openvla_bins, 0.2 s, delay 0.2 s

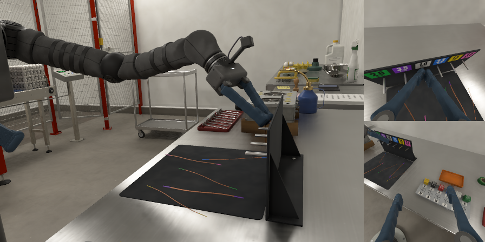R -239 33 355, 80 58 17, 16 7 -99, 124. L 188 -5 655, 56 75 -36, -71 21 -67, 0. Camera 299, -5 -97 -25

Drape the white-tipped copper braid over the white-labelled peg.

128 128 128 128 128 128 255 128 128 128 128 128 128 0
